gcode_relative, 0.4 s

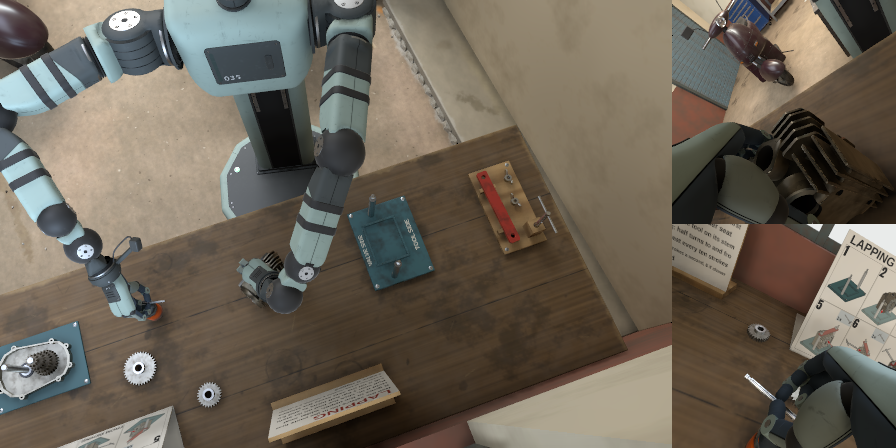R 537 -285 113, 0 37 -93, 100 -2 -1, 0, tips 15 31 90, 16 44 91, 6 36 57, -8 35 51. L 502 -36 75, 0 0 -100, 74 67 0, 81, tips 13 10 103, 18 -89 104, 3 -90 105, -11 -90 102. Base. Camera 802 117 1335, -31 2 -95, 12 99 -2

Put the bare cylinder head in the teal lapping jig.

T2 G91 G1 X-1.3 Y0.9 Z1.5
